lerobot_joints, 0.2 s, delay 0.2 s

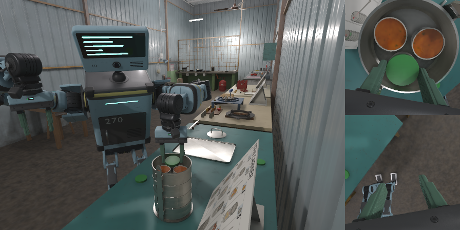R joints 145 55 -93 102 110 -105 42, 467 -299 324, 4 1 -100, 13 -99 0, 57. L joints 127 22 -97 75 -80 90 -151, 586 126 184, 1 1 -100, -40 -92 -1, 55. Torso joints 416. Base. Camera 1176 -74 534, -91 32 -28, 34 94 -3
{"right_j1.pos": 145.0, "right_j2.pos": 54.5, "right_j3.pos": -93.0, "right_j4.pos": 101.7, "right_j5.pos": 109.9, "right_j6.pos": -105.0, "right_j7.pos": 42.0, "right_grip.pos": 52, "left_j1.pos": 126.7, "left_j2.pos": 22.2, "left_j3.pos": -96.8, "left_j4.pos": 75.3, "left_j5.pos": -80.1, "left_j6.pos": 90.2, "left_j7.pos": -150.8, "left_grip.pos": 50, "t1.pos": 415.7, "forward.pos": 0.0, "left.pos": 0.0, "turn_left.pos": 0.0}

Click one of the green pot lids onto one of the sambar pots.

{"right_j1.pos": 145.0, "right_j2.pos": 54.4, "right_j3.pos": -93.0, "right_j4.pos": 101.4, "right_j5.pos": 110.0, "right_j6.pos": -105.1, "right_j7.pos": 41.9, "right_grip.pos": 52, "left_j1.pos": 125.6, "left_j2.pos": 22.4, "left_j3.pos": -97.0, "left_j4.pos": 75.5, "left_j5.pos": -80.3, "left_j6.pos": 89.4, "left_j7.pos": -150.8, "left_grip.pos": 37, "t1.pos": 415.0, "forward.pos": -0.1, "left.pos": 0.2, "turn_left.pos": 0.0}
